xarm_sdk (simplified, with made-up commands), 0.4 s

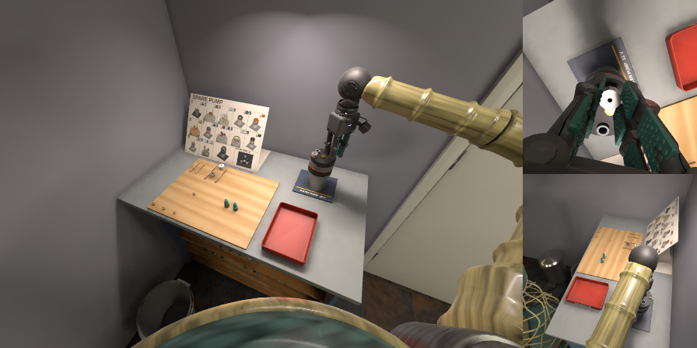R 638 -405 1096, 0 0 -100, -23 97 0, 21. Base. Head -13 43. Camera 131 -20 1523, 71 -16 -68, -23 -97 0
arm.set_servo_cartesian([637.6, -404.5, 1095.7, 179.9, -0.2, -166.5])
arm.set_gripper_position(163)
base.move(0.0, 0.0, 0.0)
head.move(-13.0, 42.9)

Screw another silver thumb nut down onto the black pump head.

arm.set_servo_cartesian([637.5, -404.8, 1081.1, 179.8, -0.2, -160.9])
arm.set_gripper_position(99)
base.move(0.1, 0.0, 0.0)
